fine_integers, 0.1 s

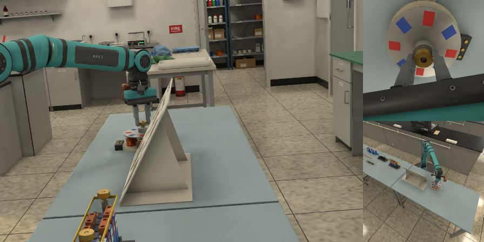R 627 464 94, 0 0 -100, -97 -26 0, 30. Base. Camera 592 -1239 488, 10 97 -23, 99 -12 -8
62733,46415,9377,24937,-19089,-33,3033,0,0,0

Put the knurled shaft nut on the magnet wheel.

62803,46367,9227,18258,-25543,-32,15,0,2,0
